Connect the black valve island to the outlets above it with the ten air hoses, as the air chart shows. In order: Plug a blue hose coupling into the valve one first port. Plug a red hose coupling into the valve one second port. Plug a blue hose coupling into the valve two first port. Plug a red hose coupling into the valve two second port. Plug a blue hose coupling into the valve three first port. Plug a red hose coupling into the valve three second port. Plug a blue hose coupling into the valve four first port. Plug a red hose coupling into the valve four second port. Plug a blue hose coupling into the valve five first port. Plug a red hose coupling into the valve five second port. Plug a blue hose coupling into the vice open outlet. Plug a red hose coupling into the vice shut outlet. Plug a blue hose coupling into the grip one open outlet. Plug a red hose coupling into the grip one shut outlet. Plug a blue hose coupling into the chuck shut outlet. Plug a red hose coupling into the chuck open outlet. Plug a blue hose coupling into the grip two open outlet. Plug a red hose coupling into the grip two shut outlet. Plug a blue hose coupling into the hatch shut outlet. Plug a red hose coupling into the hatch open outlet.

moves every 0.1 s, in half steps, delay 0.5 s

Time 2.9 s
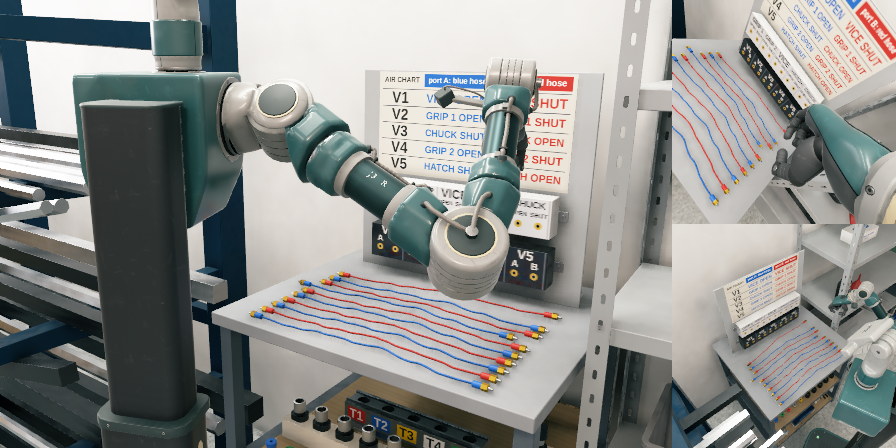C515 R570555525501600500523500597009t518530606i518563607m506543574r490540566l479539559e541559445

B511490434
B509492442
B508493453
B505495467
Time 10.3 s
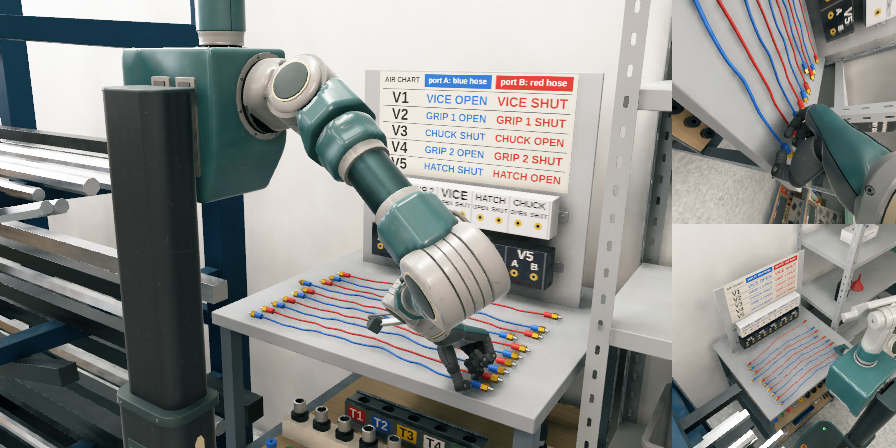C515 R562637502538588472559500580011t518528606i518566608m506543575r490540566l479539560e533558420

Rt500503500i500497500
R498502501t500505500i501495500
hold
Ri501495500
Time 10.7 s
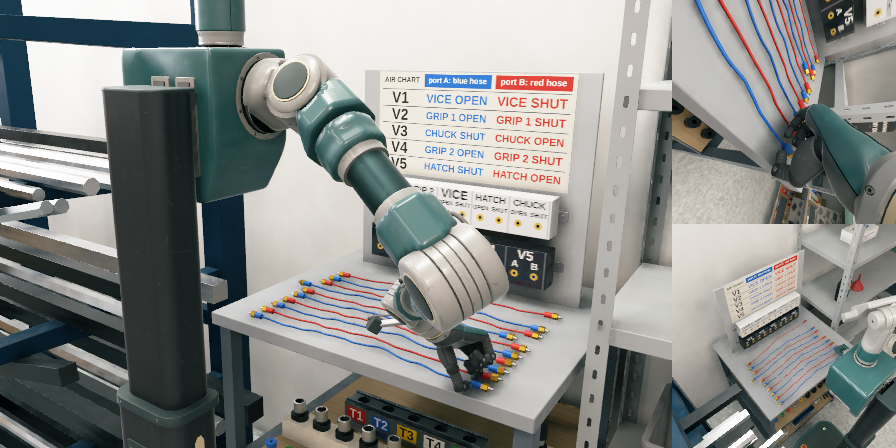C515 R562638502538588472559500580011t518528606i517566608m506543575r490540566l479539560e532558420

Ri500495500
Rt500501500i500495500
Rt500502500i500495500
Rt500503500i501496500
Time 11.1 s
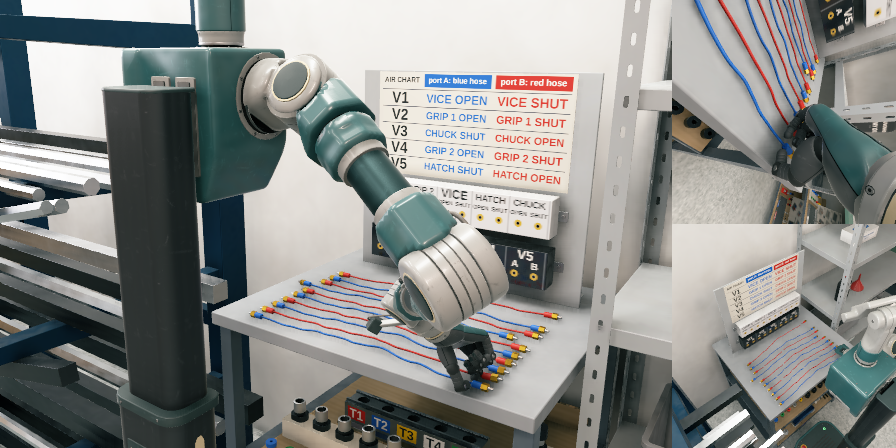C515 R562638502538588472559499580008t518531606i518564608m506543575r490540566l479539560e532558420

Rt500503500i500496500
Rt500503500i500496500
Rt500503500i500496500
Rt500498500i501496500
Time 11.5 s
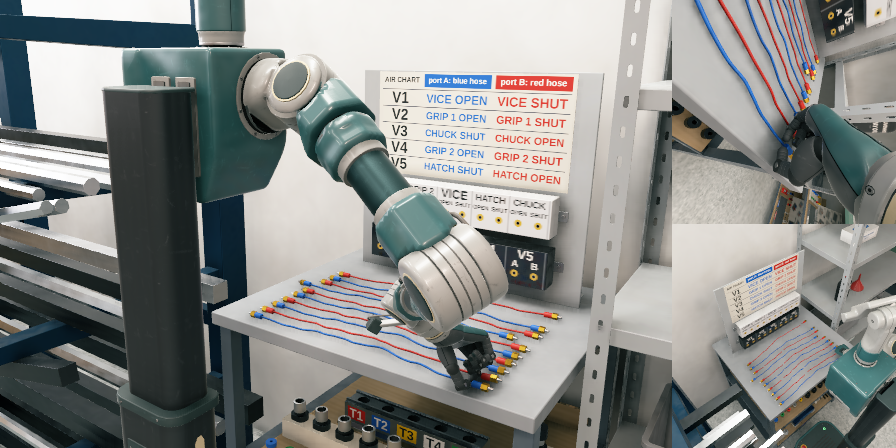C515 R562638502538588472559500580002t518534606i518558607m506543575r490540566l479539560e532558420

Ri501496500
Ri501495499
Rt500502499i500499499
Rt500508497i500496497m500500498r500500498l500500499
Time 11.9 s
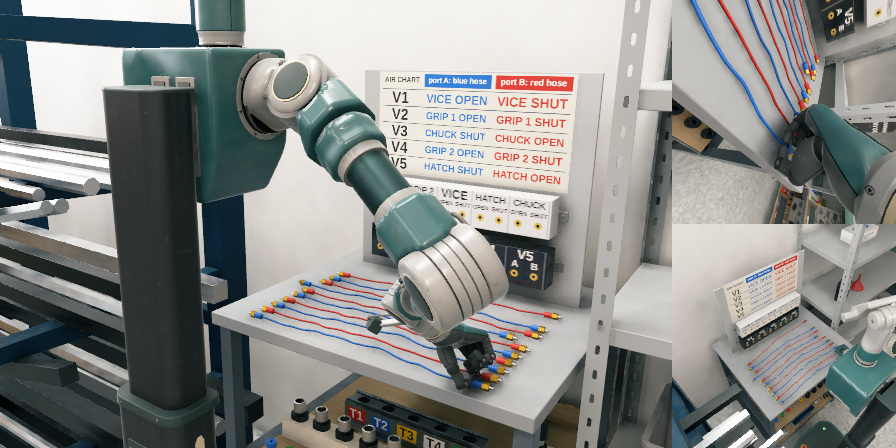C515 R562638502538588472559500580000t518536606i519554607m506543575r490540566l479539560e532558421

Rt500512495i501493495m500500497r500500497l500500497
Rt501513494i502490494m500500497
Rt501511494m500500497r500500497l501500497
Rm500500497r500500497
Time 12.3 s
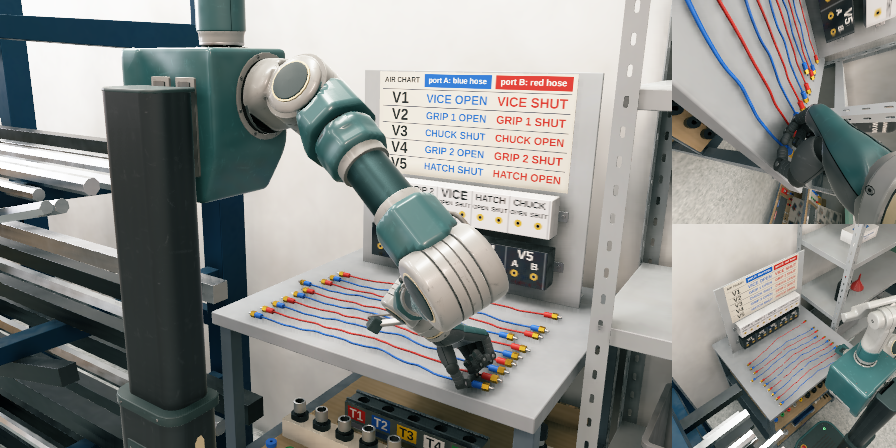C515 R562637502538588472559500580000t518534607i520551608m506543575r490540566l479539560e532558421

Rt501511494m500500497l501501498
Rm500500497r500500497l500500498
Rm500500497l500500498
Rm500500497r499500497l500500498
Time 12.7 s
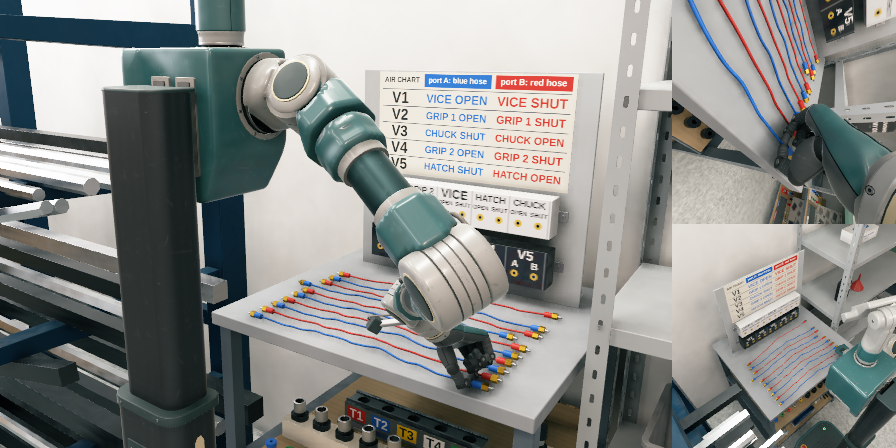C515 R562637502538588472559500580000t518537606i520551607m506544572r490540564l479539557e532558420

R500500500t501514492i502488492m500500497r499501498l500501498
R503490505t502521486i504482486m500501498
R507476512m500501498r500501499l500501499
R513466528500498500500t502517489i503485489m500501498r500501498l500501499
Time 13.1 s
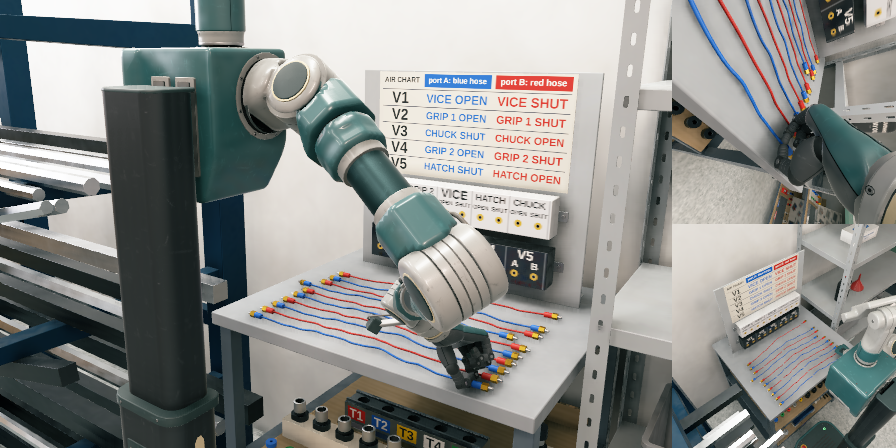C515 R562638502538588472559500580000t518537606i520551607m506544568r491540560l479540554e532558420

R522464545500494500500t501512493i502488493m500501498
R531462566500484500500t501511493i502489493r500501499l500501499
R533462581500476500500r500502499
R530466592500472498500t501513492i502488491
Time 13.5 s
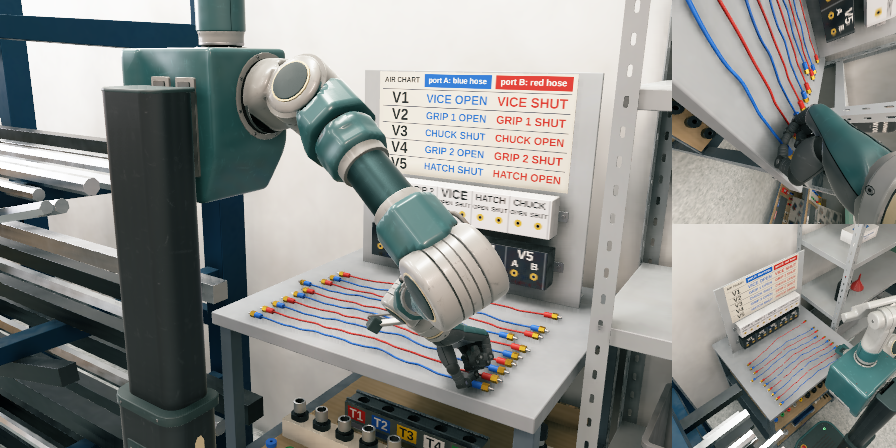C515 R562637502538588472559500580000t518538606i520551607m506544564r490541558l479540552e533558421

R525470597500468498500t501512493i502489492
R516474599502466500500t501514492i502487491
R510474599502466500500t501517490i503485489
R501478599502466499500t502519488i504483487
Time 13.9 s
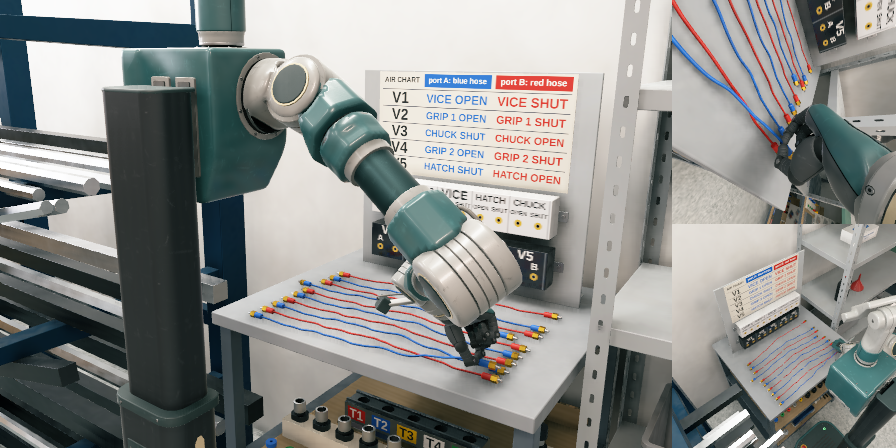C515 R567629511540588474555500584000t518538607i520551608m506545562r490542556l478541551e538558425

R493480599502466499500t502521486i504481485
R483482597500464498500t503523484i505480483
R476484595500464498500t503523483i505479482
R468486593502464500500
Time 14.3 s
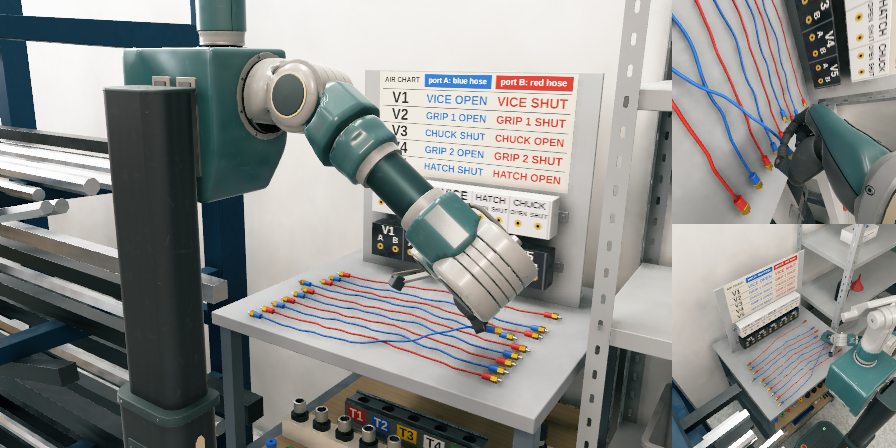C515 R573623532545588484534500594000t518538607i520551608m506545562r490543555l478542550e545562436

R463488590502464500500t503523483
R457490586502464500500
R453492585502464500500
R450494582502466499500
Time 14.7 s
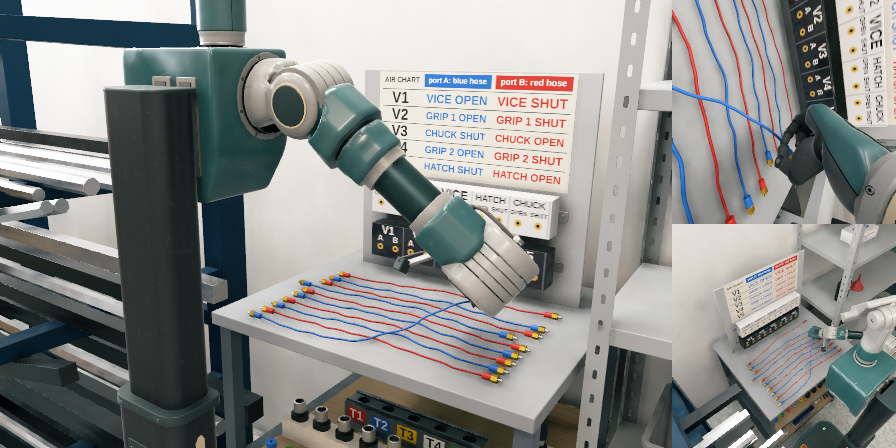C515 R573618554549587496508500600000t518538607i519551608m506545562r490543555l478542550e550566450

R444494581502466499500
R440496580500464500500
R438496581500464500500
R434500580502466500500
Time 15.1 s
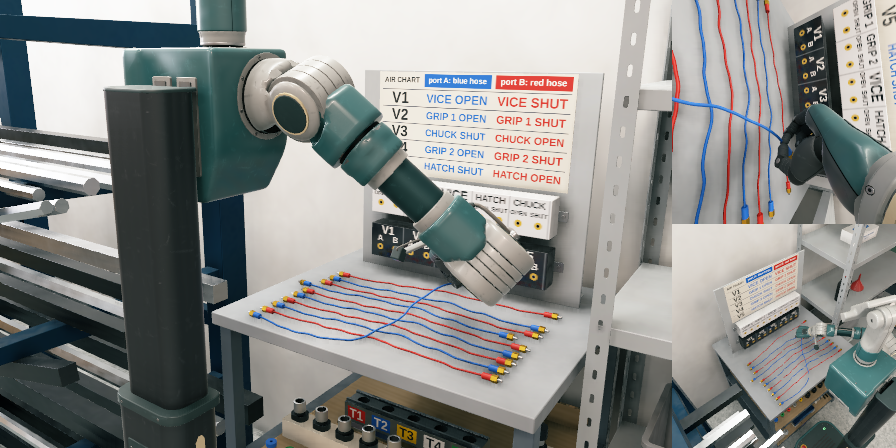C515 R566616575548587509481500598000t518538607i519551608m506545562r490543555l478542550e553568465

R431502577502466499500
R431502575500466498500
R431502577500468500500
R429506577502470500500
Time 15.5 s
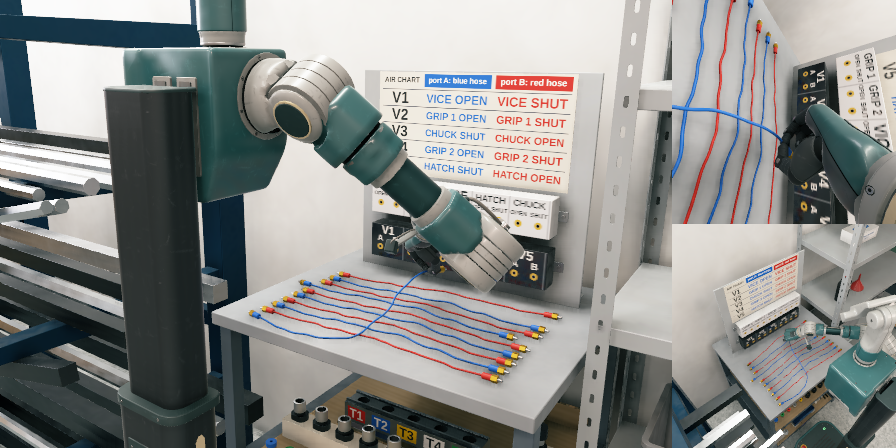C515 R554615594544587522456500590000t518538607i519551608m506545562r490543555l478542550e554569481

R429508575502474500500
R436508572500480498500
R445508571500488498500
R459510562
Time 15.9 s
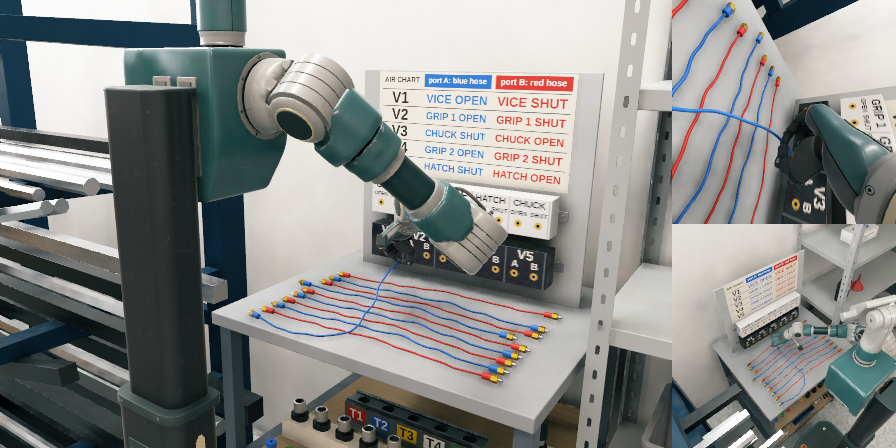C515 R540616611538587533434500575000t518539606i519551608m506545562r490543555l478542550e552568498

R477510550
R491504527
Rt503522485i505480484
R497498497t502520487i504482486
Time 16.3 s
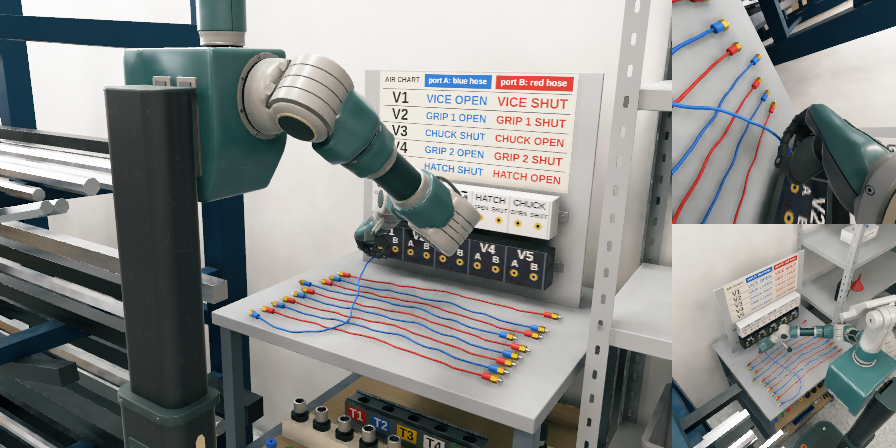C515 R525618629531586540421500561000t518539606i519551608m506545562r490543555l478542550e545566517

Rt501516490i503485489m500500499
Rt501512493i503488492
hold
Rm500500501
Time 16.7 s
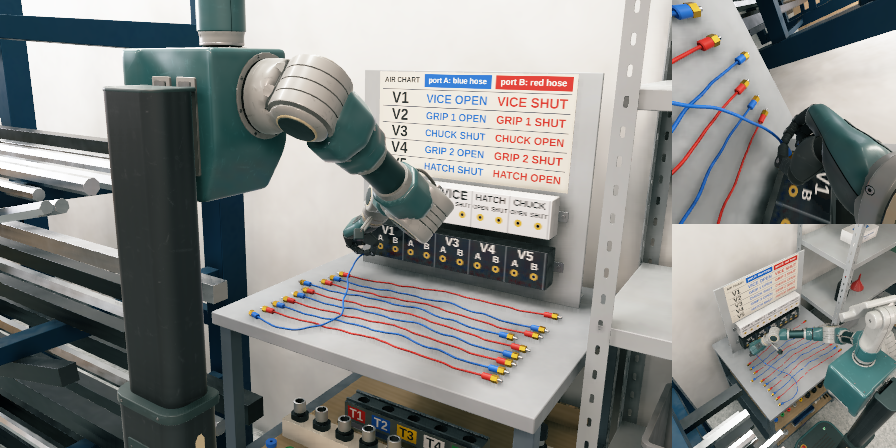C515 R520620640530586540420500560000t518539606i519551608m506545562r490543555l478542550e537564528

hold
hold
hold
hold
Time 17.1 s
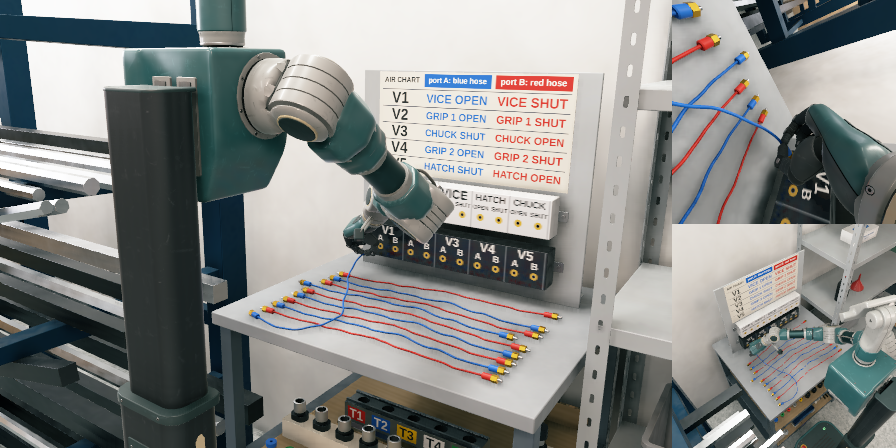C515 R520620639530586541420500560000t518538607i519551608m506545561r490543555l478542550e537565527

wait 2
R502498509500496500500
R510498519498492501500
R514498526498492501500
R512498524498492501500
R509498515
R504498507
R503498505
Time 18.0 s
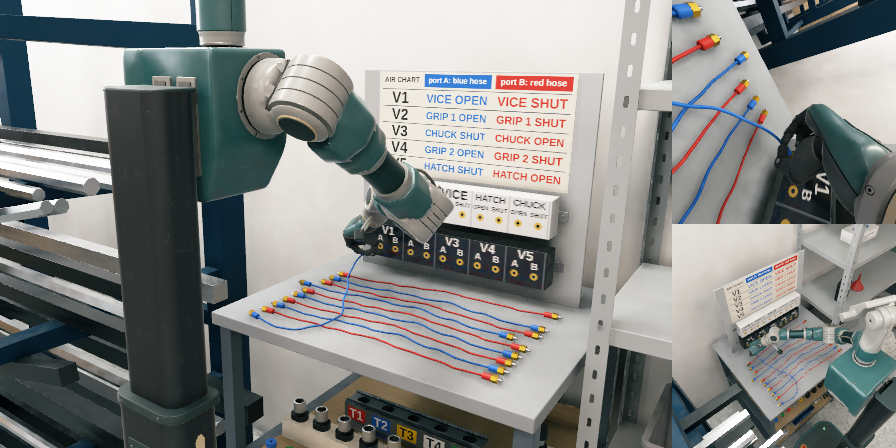C515 R520620640530586541419500559000t518538607i519551609m506545562r490543555l478542550e537564528

R502498507
R500498506
R503498505
R505498505t501513492i503487491
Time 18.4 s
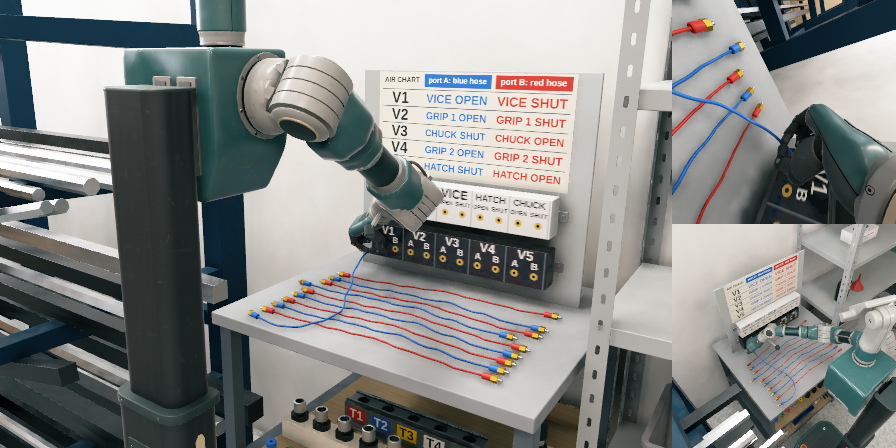C515 R523620645526588541416500554000t518538607i519551609m506545562r490543555l478542550e533561534

R509498506t501516490i503485489
R508498508t502518489i504483487
R510494511t502520487i504482485
R509494513t502522485i505480483
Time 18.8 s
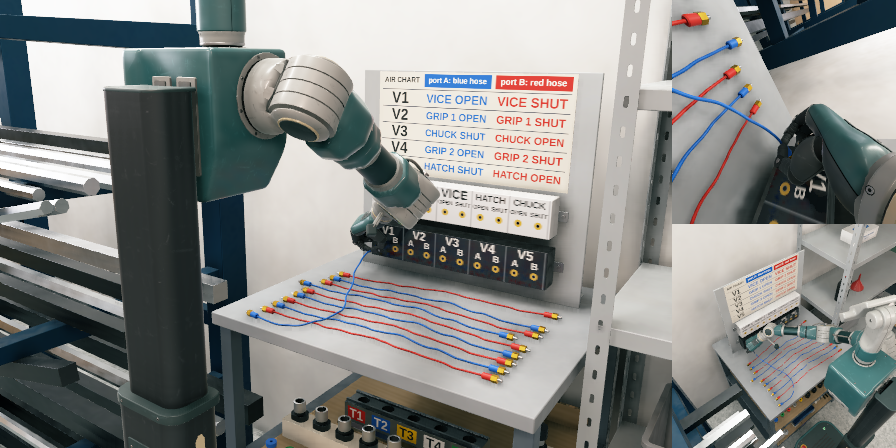C515 R524620646526588541416500554000t518538607i519551609m506545562r490543555l478542550e532560536

R513494514t502524483i505479481
R515494514i505479482
R515494514503502497500
R512496511
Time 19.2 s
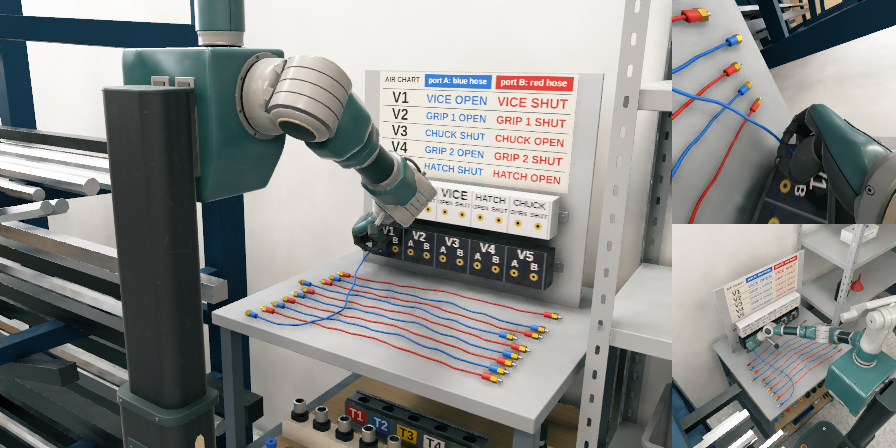C515 R525620647526588541416500554000t519538607i519551608m506545562r490543555l478542550e531559537

R514496512
R515496512502500499500
hold
hold
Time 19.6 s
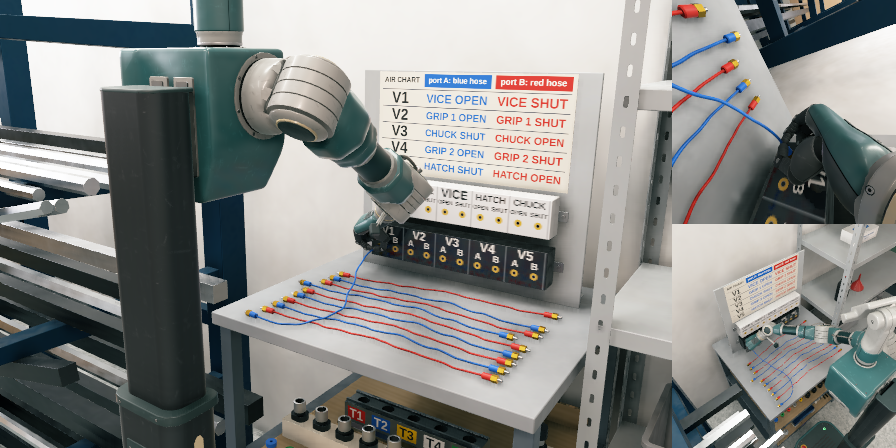C515 R526620648525588541416499554000t519539606i519551607m506545562r490543555l478542550e529558539

hold
hold
hold
hold
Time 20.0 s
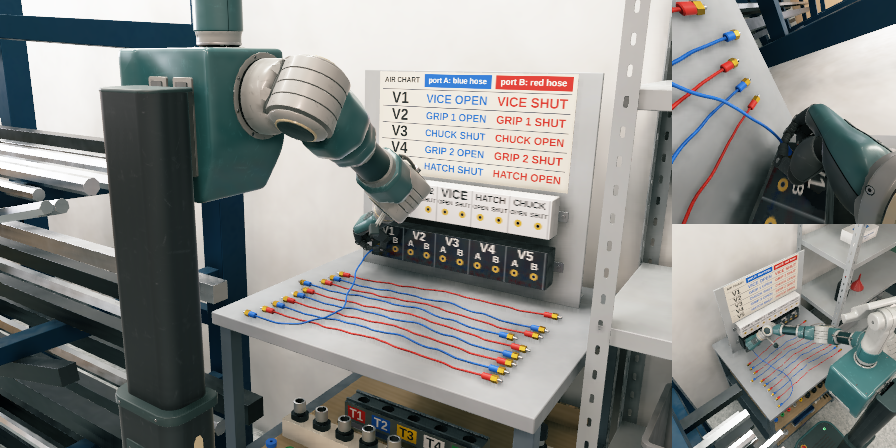C515 R525620648526587541416500554000t519539606i519551607m506545562r490543555l478542550e529558539

R513496507t502522485i505479483
R509496504t501516490i503487489m500500502r500498502l500499501
R508496502t499503497i500501497m500499505r500498504l501498505
R507496498t499494501i499510500m500498510r500498509l501497506
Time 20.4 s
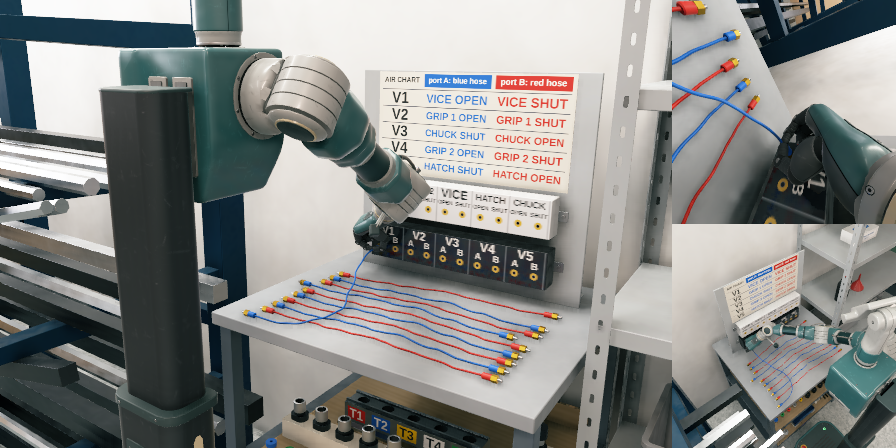C515 R525620648526587542416500554000t519539606i520551607m506545562r490543555l478542550e529558539

R503496497t498492502i498511501m500499506r500499505l501499507
R499494496t498491503i498510502m500500502
R495496495t499496501i498507502m500500502r500500502l500500502
R494494492t500500499i499505501m500499503l500500501
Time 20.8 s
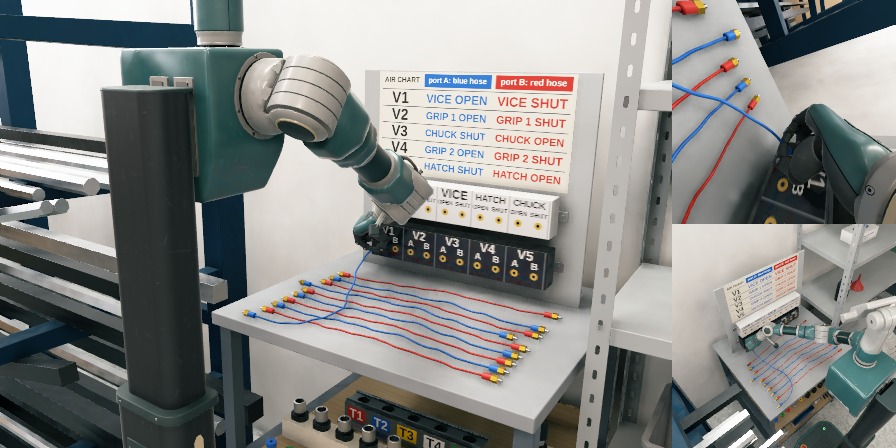C515 R526620648527587542416500554000t519539606i519551607m506545563r490542557l478541551e530559538

R492486482i500500501r500500502e525500482
R492474465i500497500m500500502r500500502e544500464
R499468440500504500500e559508441
R504470419500510502500
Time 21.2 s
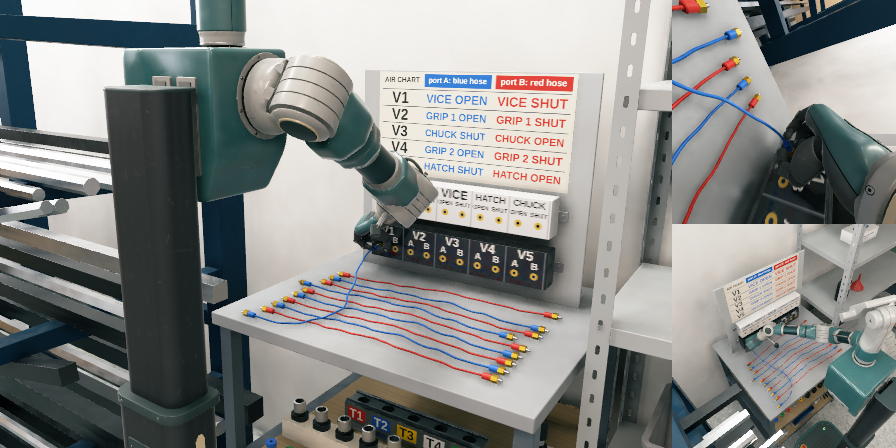C515 R526620648527587542416500554007t517531607i518562607m506544570r490541563l479539559e531559537

R510476405500520502500
R513478402500530502500
R515482403500534502500
R517486407498536501500
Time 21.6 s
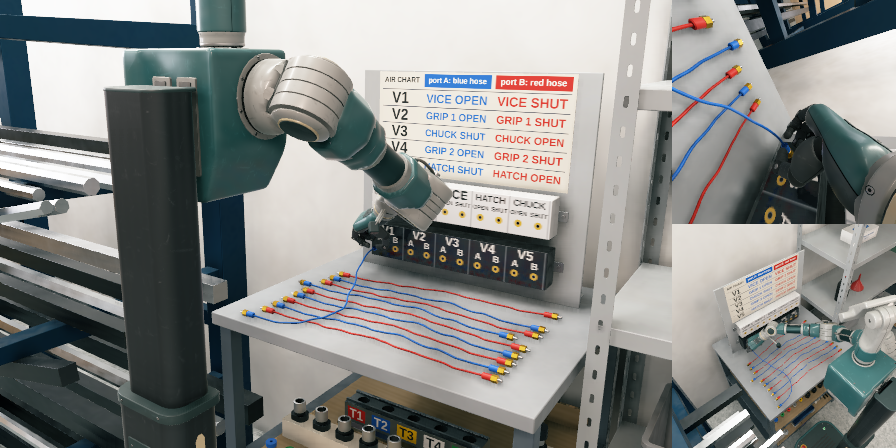C515 R525616642528587542416500555006t517532606i518563608m506543574r490540566l479539559e537560532

R518490412498536501500
R518492414498536500500
R519494416498536500500
R519496418500536500500
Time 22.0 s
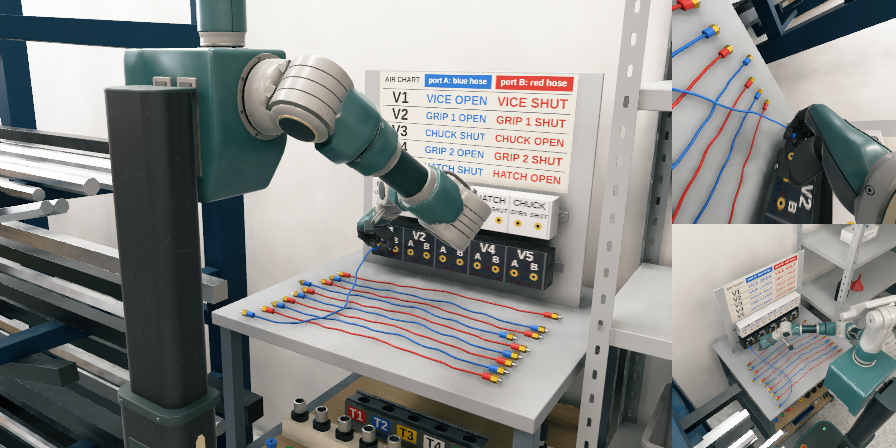C515 R529611622534587537427499569006t517532606i518563608m506543574r490540566l479539559e550563512

R520498421500536500500
R520498421498536501500
R520498421498536501500
R520500421498536500500
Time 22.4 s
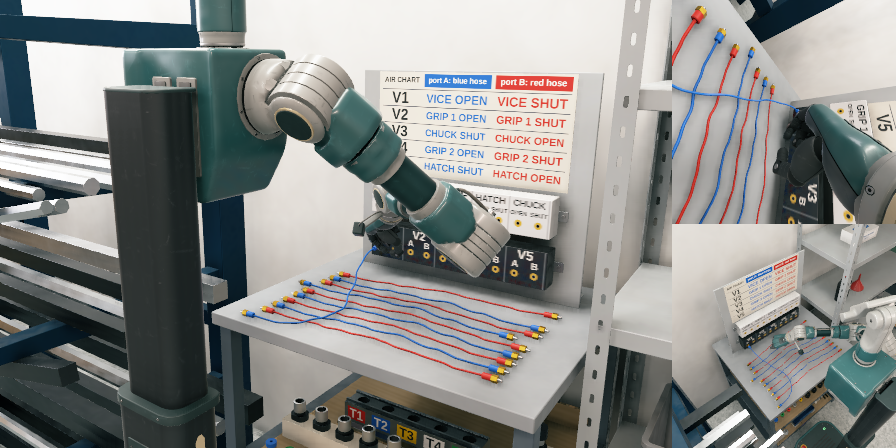C515 R534609602542587526448499585006t517532606i518563608m506543574r490540566l479539559e553568494

R520502421498536500500
R522502423498536500500
R522504421498536500500
R521506419498536500500
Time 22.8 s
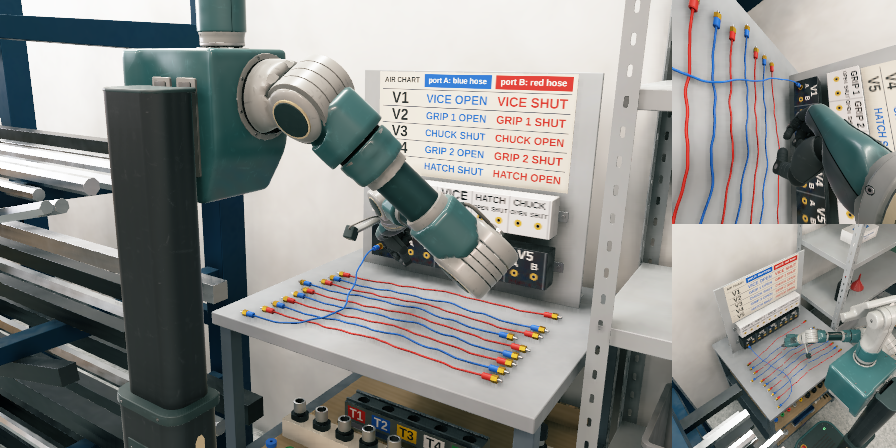C515 R539608584546588514473498596006t517532606i518563608m506543574r490540566l479539559e552571479

R523506419498536500500
R525506418498536500500
R524510413498536500500
R525512411498538500500
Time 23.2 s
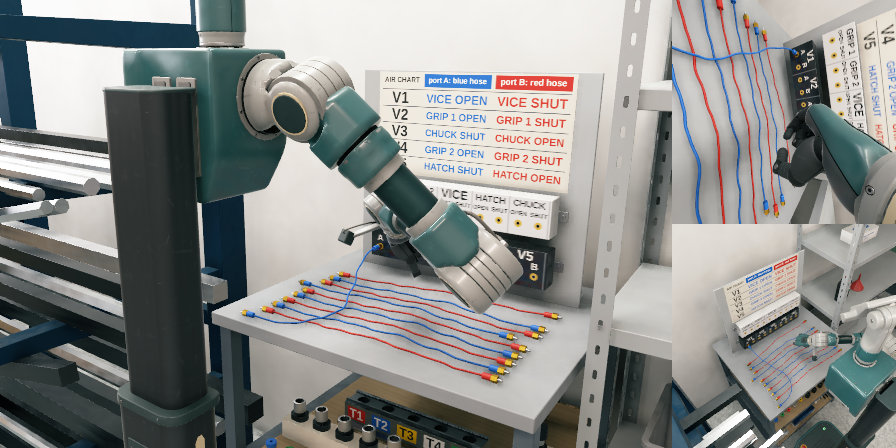C515 R544608566548588501500499600006t517532606i518563608m506543574r490540566l479539559e550572465

R527516410498536500500
R530520408498534500500
R530528407498530500500
R529536410498524500500
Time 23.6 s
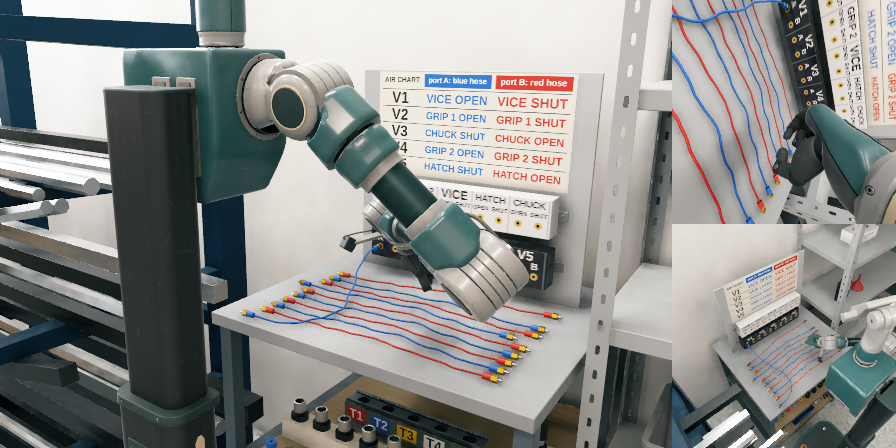C515 R550610547546588488527499596006t517532606i518563608m506543574r490540566l479539559e548569452

R524544430498514500500e508448461
R518546453
R510530478
R500510494
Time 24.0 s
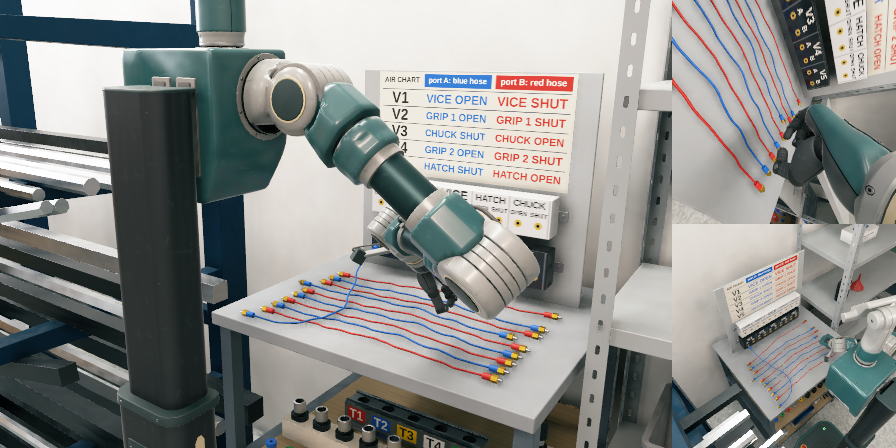C515 R556614527541588477551499586006t517532606i518563608m506543574r490540566l479539559e547563439

hold
hold
R498500500
hold
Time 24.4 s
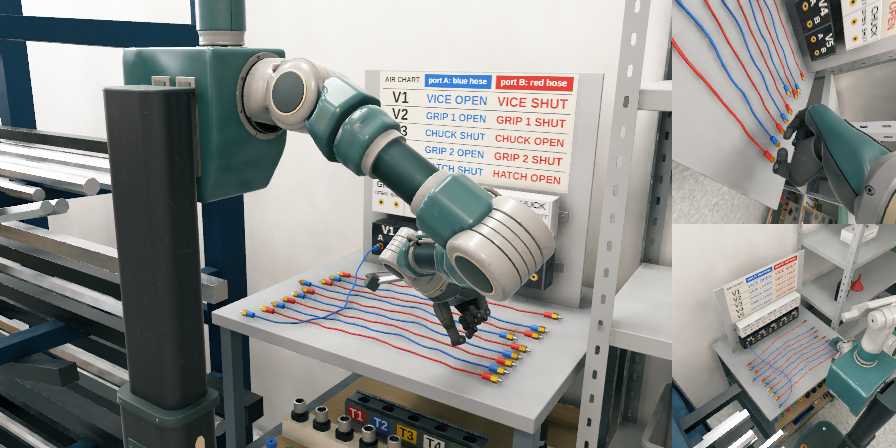C515 R562623513538588473558500581006t517532606i518563608m506543574r490540566l479539559e548553430

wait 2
R510516492
R520536485
R523542483500502502500
R516538487
R510530492502500500500
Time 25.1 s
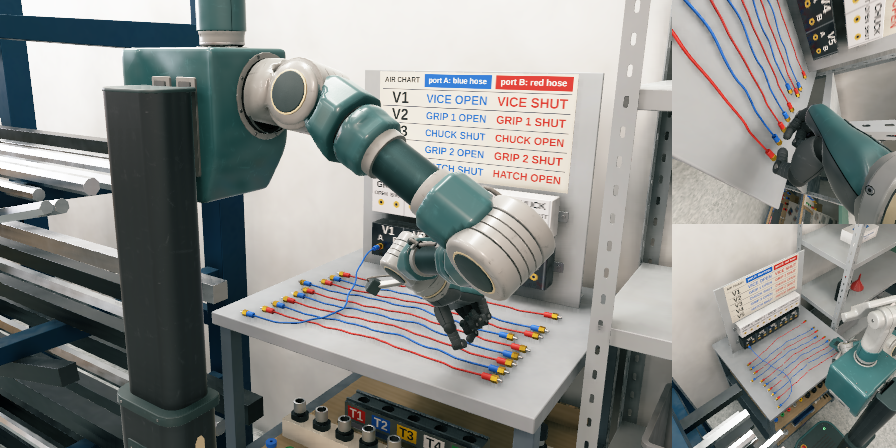C515 R562624513539588473558500582006t517532606i518563608m506543574r490540566l479539559e548552430

R505526495
R501520496
R499516498
R498512500
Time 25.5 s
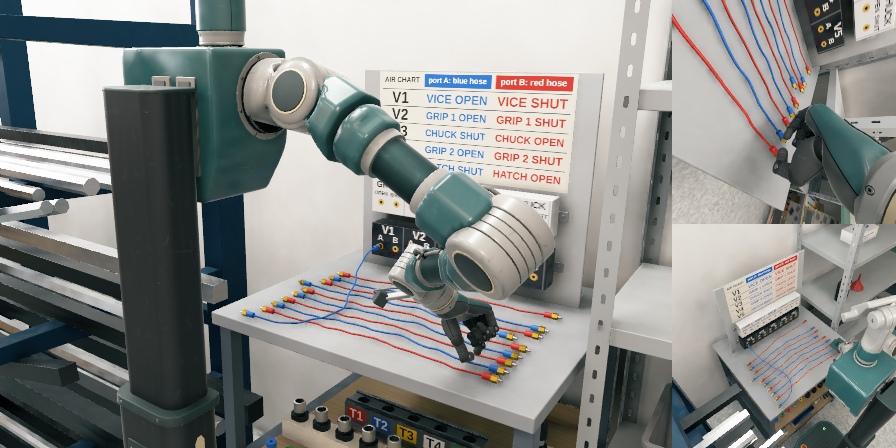C515 R565630511538588472558501581006t517532606i518563608m506543574r490540566l479539559e547552429

R500508500
hold
R498502501
hold
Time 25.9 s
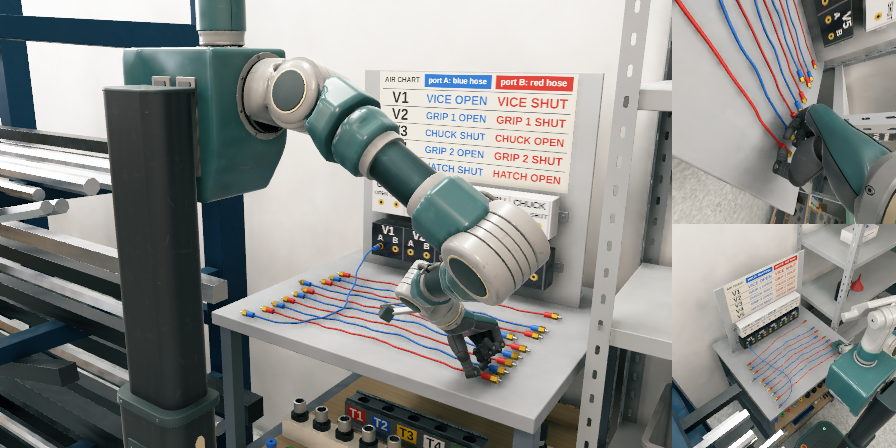C515 R567636509537589473558500581006t517532606i518563608m506543574r490540566l479539559e546554429

hold
hold
Rt500501500i500498500
Rt500503500i500495500
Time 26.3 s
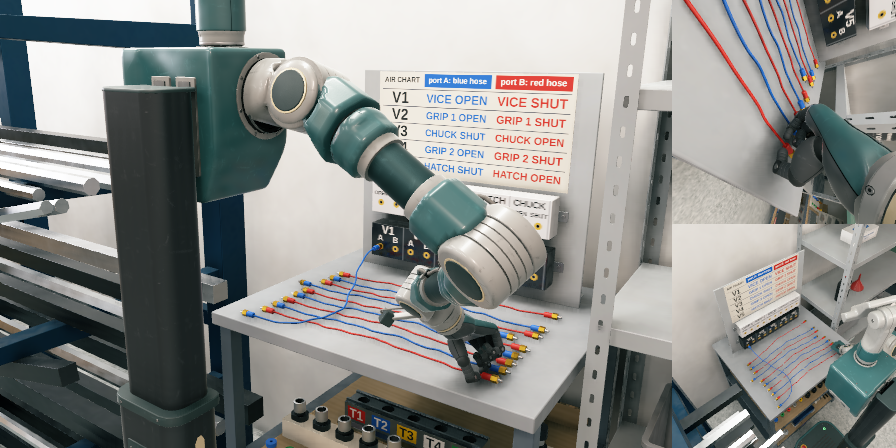C515 R568638509538589473558500581006t517532606i518562608m506543574r490540566l479539559e545555429

Rt500503500
Rt500503500i500496500
Rt500503500i500496500
Ri500496501
Rt500502500i500496501
Rt500503500i500496500
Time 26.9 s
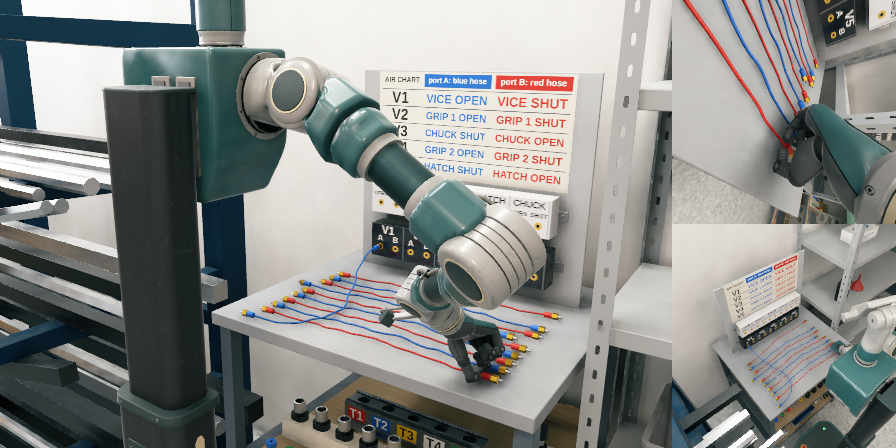C515 R568638509538589473558500581003t517533606i518560607m506543574r490540566l479539559e545555429

Rt500498500i501495500
Ri501495499
hold
Rt500503499i500499499
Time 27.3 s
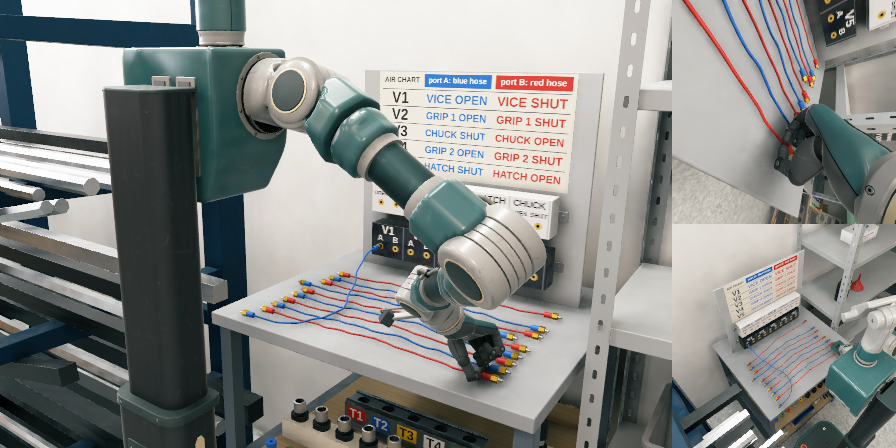C515 R568638509538589473558500581000t517536606i519555607m506543574r490540566l479539559e545555429

Rt501508497i501495497m500500498r500500498l500500498
Rt501512494i502492494m500500497r500500497
Rt501512494i502490494m500500497l501500497
Rm500500497r500500497
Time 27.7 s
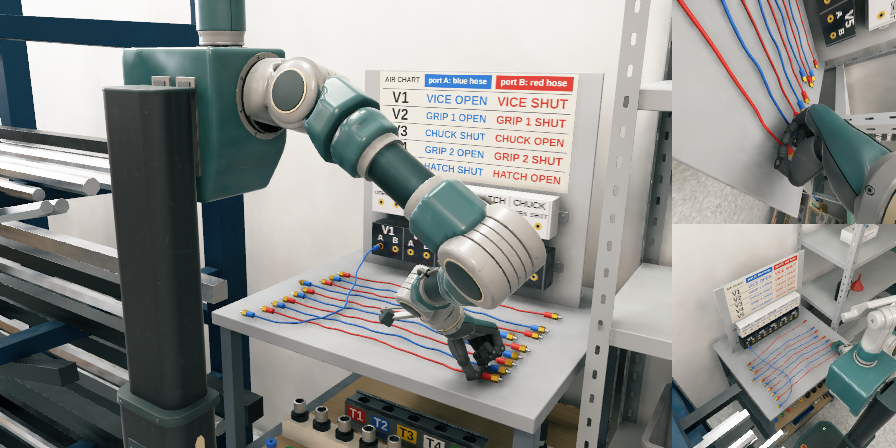C515 R568637510538589473558500581000t518535607i519551608m506543574r490540566l479539559e545555429

Rm500500497r500500497l501501498
Rm500500497r500500497l501501498
Rt501512494m500500497r500500497l500500498
R498500500t502514492i503488492m500500497l500500498
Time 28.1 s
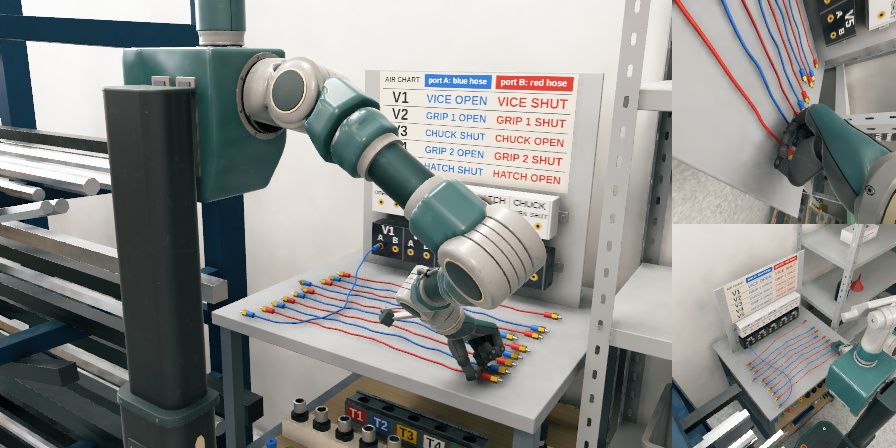C515 R568638509538589473558500581000t518537606i519551607m507543572r490540564l478539558e545555429

R501488502t502521486i504482486m500500497r500501497l500500498
R506474510t503523484i505480484m500500497l500501498
R513464528500496498500t503520487i504483487r499501498
R522460545499490498500t502515491i503487491m500501497r499501498l500501498
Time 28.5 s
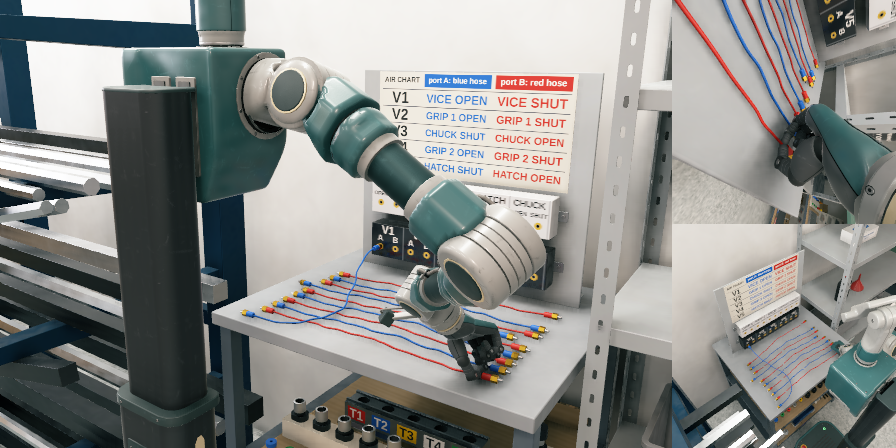C515 R568638509538589473558500581000t518537606i519551607m507543569r490540561l479540555e545555429

R529460565500482500500t501512493i502490493
R532460585500472500500m500501499r500501499l500501499
R530464594500466498500t501512493r500502499
R522468599502466499500t502514491i503487491
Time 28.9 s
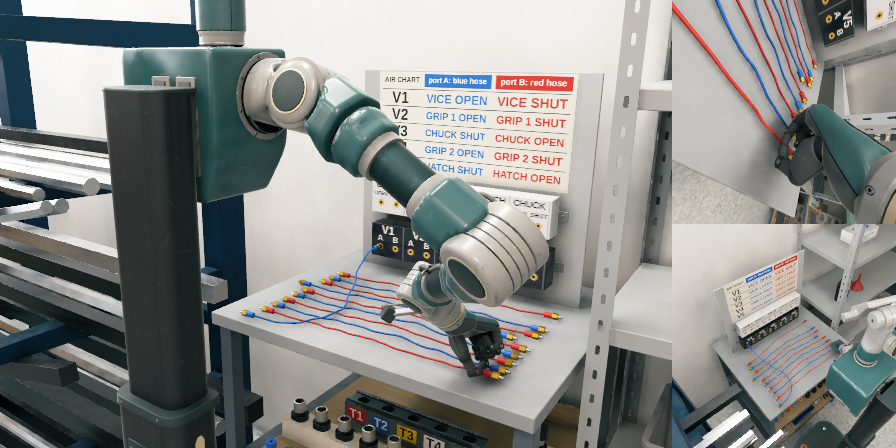C515 R568635510537589473558500581000t518538606i519550607m507544565r491541558l479540552e546554429

R512472598502464499500t502517490i503485490r500501500
R502474596502464500500t502519488i504483488
R495478594502464499500t503521486i505482486
R487480592502464499500t503523484i505480483
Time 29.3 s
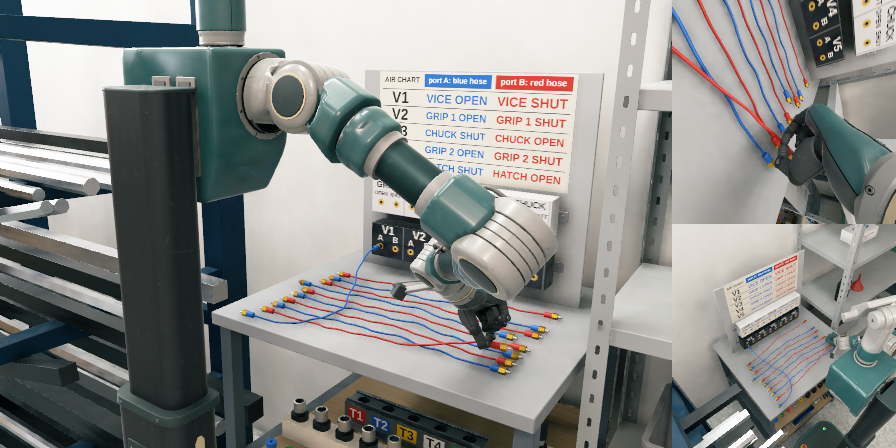C515 R575627524541588478547500588000t518538607i520551608m507545562r490542556l478541551e550554435

R479484590500464498500t503524483i505479482
R473484588500464498500e520502559
R466488584502464500500
R463488581502464500500
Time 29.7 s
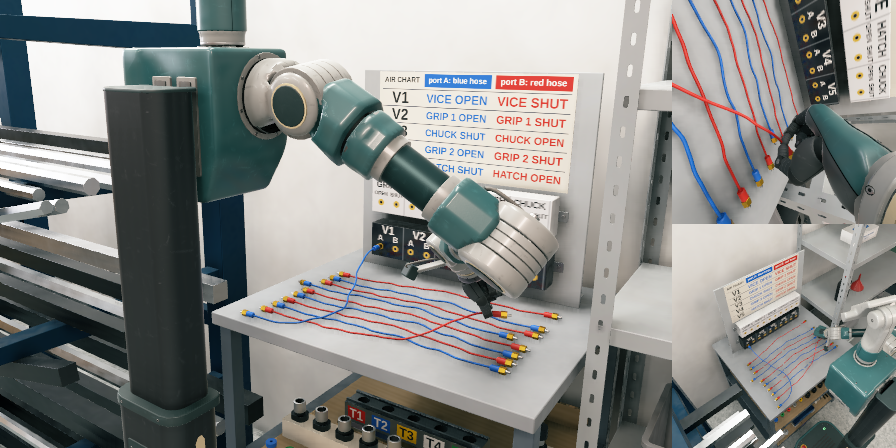C515 R578621545546588490522500598000t518538607i519551608m507545562r490543556l478542551e555558446

R455490579502464500500
R451492578502464499500
R448494575500464498500
R446496575500464500500
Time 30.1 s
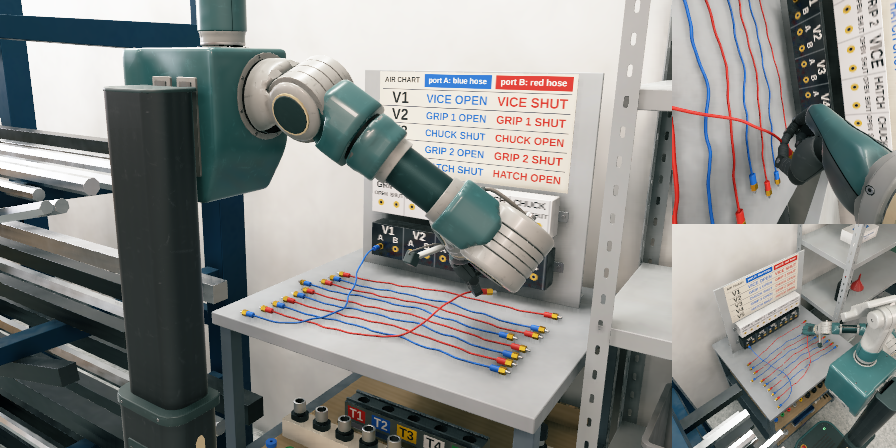C515 R575617566548587503495500600000t518539607i519550608m507545562r490543556l478542551e558561459

R441498576502464500500
R437500577502464499500
R433500578500464498500
R431502577500464500500
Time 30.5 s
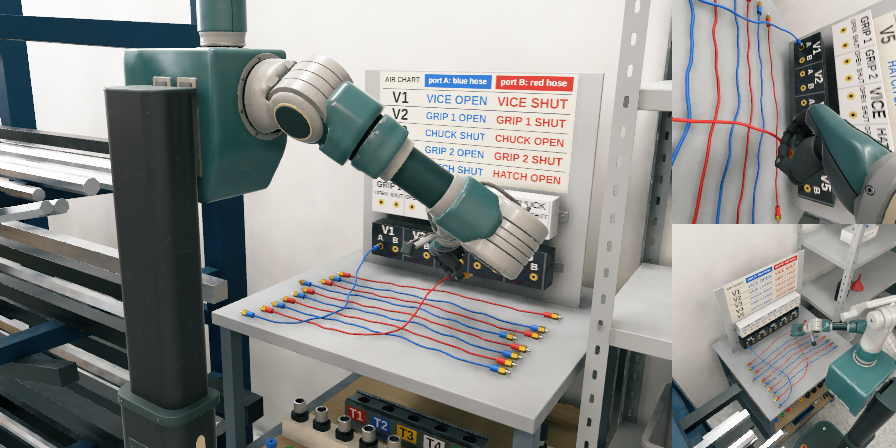C515 R566615584546587516468499595000t518539607i519551608m507545562r490543556l478542551e560561473

R431506577500466500500
R431508577500468498500
R433510576502476499500
R442510574502484500500
